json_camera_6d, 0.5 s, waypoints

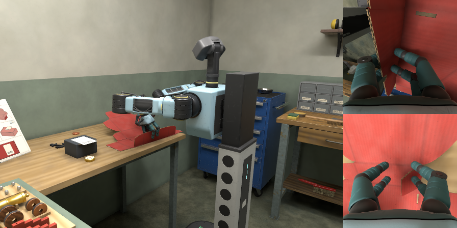R -194 55 1703, -53 75 39, 59 -1 81, 44, tips 19 -30 131, 19 30 131, -19 34 131, -19 -30 131. L -114 130 1544, 30 93 21, -78 11 61, 0, tips 19 -4 127, 19 -18 129, -19 -24 130, -19 -13 121. Base. Camera 508, 2 -97 -22
{"right": {"position": [-0.194, 0.055, 1.703], "rotation": [-0.608, -0.660, 0.441, 0.592, -0.007, 0.806], "gripper": 0.044, "thumb": [0.019, -0.030, 0.131], "index": [0.019, 0.030, 0.131], "middle": [-0.019, 0.034, 0.131], "ring": [-0.019, -0.030, 0.131]}, "left": {"position": [-0.114, 0.130, 1.544], "rotation": [-0.547, 0.344, -0.763, -0.783, 0.111, 0.612], "gripper": 0.000, "thumb": [0.019, -0.004, 0.127], "index": [0.019, -0.018, 0.129], "middle": [-0.019, -0.024, 0.130], "ring": [-0.019, -0.013, 0.121]}, "base": [0.000, 0.000, 0.000]}

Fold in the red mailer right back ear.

{"right": {"position": [-0.178, 0.049, 1.707], "rotation": [-0.618, -0.597, 0.511, 0.631, 0.011, 0.775], "gripper": 0.044, "thumb": [0.019, -0.030, 0.132], "index": [0.019, 0.030, 0.131], "middle": [-0.019, 0.026, 0.131], "ring": [-0.019, -0.031, 0.131]}, "left": {"position": [-0.114, 0.132, 1.544], "rotation": [-0.552, 0.344, -0.759, -0.779, 0.113, 0.617], "gripper": 0.000, "thumb": [0.019, -0.012, 0.123], "index": [0.019, 0.014, 0.108], "middle": [-0.019, 0.006, 0.117], "ring": [-0.019, -0.031, 0.105]}, "base": [0.000, 0.000, 0.000]}
